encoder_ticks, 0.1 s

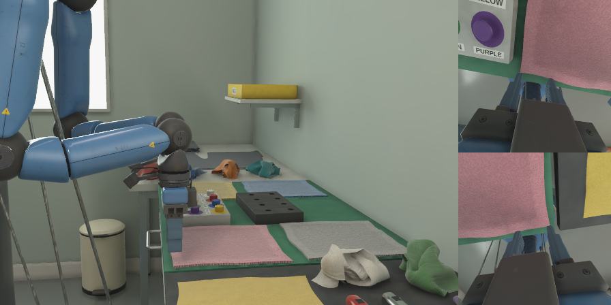R joints -18 -19 118 0 -99 18, 305 -140 846, 0 0 -100, 0 -100 0, 44. L joints -36 -11 112 0 -101 37, 310 47 847, 0 0 -100, 0 -100 0, 44. Torso joints 748. Base. Camera 246 -1070 1181, 18 97 -15, 98 -18 1
1839,1834,3388,2050,920,2257,44,1634,1923,3317,2046,902,2465,44,748,0,0,2048

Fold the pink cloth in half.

1838,1830,3350,2050,964,2257,44,1632,1922,3277,2046,945,2466,44,748,0,0,2048
